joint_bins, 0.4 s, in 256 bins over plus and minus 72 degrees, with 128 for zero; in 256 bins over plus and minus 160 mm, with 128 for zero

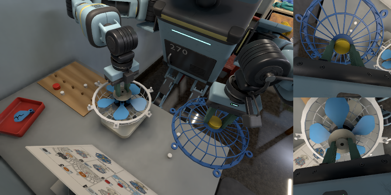R joints 129 31 -92 107 -82 90 1, 470 -109 199, 1 0 -100, -97 25 -1, 30. L joints 142 50 -95 114 109 -95 78, 448 222 271, 0 -1 -100, 24 -97 1, 38. Torso joints 381. Base. Camera 789 164 644, -59 -31 -75, -55 83 10

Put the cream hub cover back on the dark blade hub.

125 128 126 129 125 126 129 0 128 128 128 128 128 128 128 0 128 128 128 128
